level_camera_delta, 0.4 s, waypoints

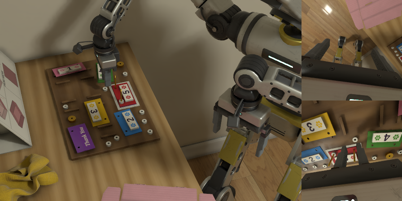R -134 1092 1270, 0 100 0, -32 0 95, 25. L 221 891 822, 0 100 0, -77 0 63, 110. Base. Camera 1159, 1 68 73, 100 -1 0

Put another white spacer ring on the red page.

R492517510500500501500 L500500500 B500500500
